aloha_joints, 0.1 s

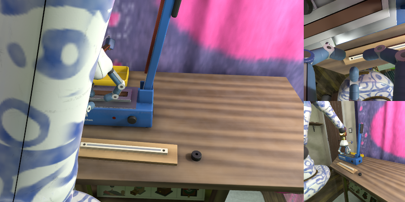R joints 50 20 67 120 -23 54 160, 420 46 109, 0 -1 -100, -65 -76 1, 34, tips 0 -25 132, 21 12 132, -22 12 132. Torso joints 448. Base. Camera -34 -162 527, 75 12 -65, 18 -98 3
[0.876, 0.343, 1.167, 2.102, -0.409, 0.944, 2.791, 0.24, 0.000, -0.025, 0.132, 0.021, 0.012, 0.132, -0.022, 0.012, 0.132, 0.448, 0.000, 0.000, 0.000]

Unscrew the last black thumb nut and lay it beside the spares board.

[0.685, 0.351, 1.003, 2.015, -0.373, 0.963, 2.972, 0.24, 0.000, -0.025, 0.132, 0.021, 0.012, 0.132, -0.022, 0.012, 0.132, 0.447, 0.000, 0.000, 0.000]
